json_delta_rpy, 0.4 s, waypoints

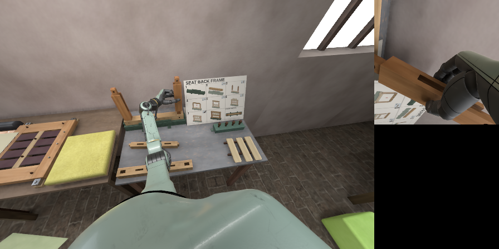R 701 -466 264, -37 -91 -18, 92 -38 1, 33, tips 20 30 149, 30 81 150, 9 81 150, -13 51 68. Base. Head -40 50. Camera 90 -50 833, 49 -41 -77, -64 -77 0

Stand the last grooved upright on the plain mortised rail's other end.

{"arm": {"position": {"x": 0.1, "y": -0.1, "z": -3.2}, "grip": 0.15, "thumb": {"thumb_x": 1.6, "thumb_y": 24.0, "thumb_z": -7.0}, "index": {"index_x": -1.3, "index_y": -11.2, "index_z": -3.0}, "middle": {"middle_x": -0.6, "middle_y": -10.9, "middle_z": -3.4}, "ring": {"ring_x": 0.0, "ring_y": -0.2, "ring_z": -0.2}}, "base": {"forward": 0.2, "left": 0.0, "turn_left": 0.0}, "head": {"pan": 0.1, "tilt": 0.0}}
